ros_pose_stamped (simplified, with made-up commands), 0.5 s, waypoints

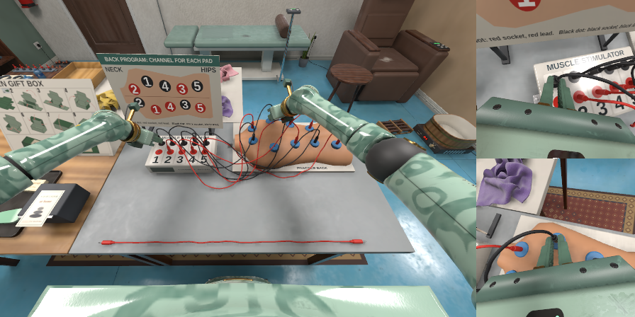R 721 -144 115, 58 28 -77, 44 -90 0, 10. L 612 320 86, 52 -23 -82, -41 -91 -1, 10. Base. Head 0 53. Camera 131 0 593, 61 0 -79, 0 -100 0
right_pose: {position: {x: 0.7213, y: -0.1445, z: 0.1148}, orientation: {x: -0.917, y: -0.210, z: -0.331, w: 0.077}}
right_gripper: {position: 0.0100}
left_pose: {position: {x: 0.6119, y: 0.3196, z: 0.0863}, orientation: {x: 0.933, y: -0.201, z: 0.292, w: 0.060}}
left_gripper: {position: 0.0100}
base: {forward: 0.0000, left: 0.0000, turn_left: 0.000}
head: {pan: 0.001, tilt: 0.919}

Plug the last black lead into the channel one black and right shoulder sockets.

right_pose: {position: {x: 0.7204, y: -0.1445, z: 0.0972}, orientation: {x: -0.918, y: -0.211, z: -0.328, w: 0.076}}
right_gripper: {position: 0.0000}
left_pose: {position: {x: 0.6113, y: 0.3196, z: 0.0680}, orientation: {x: 0.934, y: -0.201, z: 0.289, w: 0.060}}
left_gripper: {position: 0.0005}
base: {forward: -0.0001, left: 0.0000, turn_left: 0.000}
